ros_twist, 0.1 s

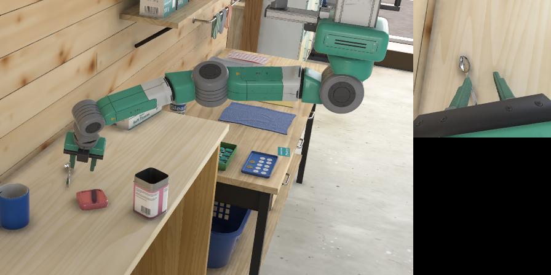R 692 148 43, 25 -39 -89, -94 -30 -13, 46. Base. Camera 26 1631 919, 18 -89 -43, -97 -24 9

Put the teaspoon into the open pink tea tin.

twist: {linear: {x: 0.074, y: 0.064, z: -0.011}, angular: {x: -0.13, y: -0.09, z: 0.83}}
gripper: {position: 0.046}
cmd_vel: {linear: {x: 0.000, y: 0.000}, angular: {z: 0.00}}
